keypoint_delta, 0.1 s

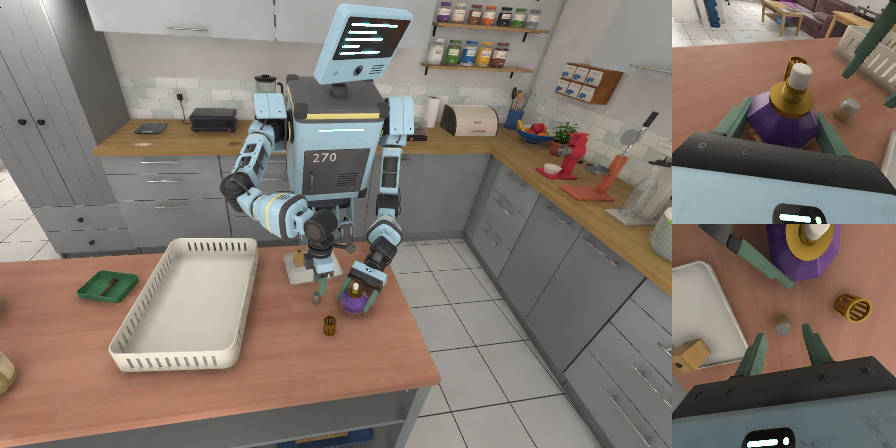R -9 666 651, 1 100 -2, 31 -2 -95, 49. L 95 718 632, -49 37 -79, -85 0 53, 80. Base. Camera 744, 3 57 82, 100 -6 0

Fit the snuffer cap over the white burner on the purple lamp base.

R495512498492499503502502507 L500500500509500495491500505 B500500500
